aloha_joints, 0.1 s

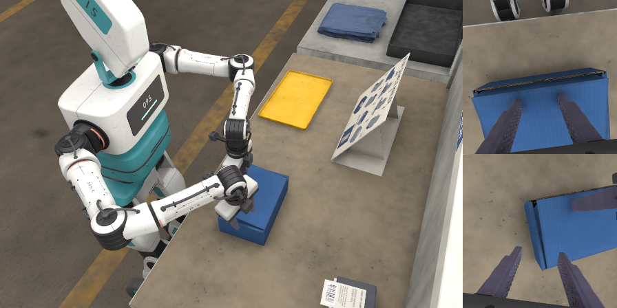R joints 93 41 -90 89 103 -82 69, 508 -156 160, -2 25 -97, 38 90 22, 60. L joints 88 9 -88 86 88 -91 74, 444 -17 120, -1 0 -100, 5 100 0, 60. Torso joints 360. Base. Camera 794 -794 1187, -29 62 -73, 93 36 -7
[1.530, 0.164, -1.541, 1.509, 1.536, -1.589, 1.298, 0.47, 1.630, 0.713, -1.576, 1.548, 1.796, -1.432, 1.209, 0.47, 0.360, 0.000, 0.000, 0.000]

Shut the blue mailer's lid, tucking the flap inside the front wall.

[1.502, 0.165, -1.559, 1.508, 1.506, -1.563, 1.297, 0.47, 1.632, 0.716, -1.575, 1.547, 1.801, -1.442, 1.206, 0.47, 0.360, 0.000, 0.000, 0.000]
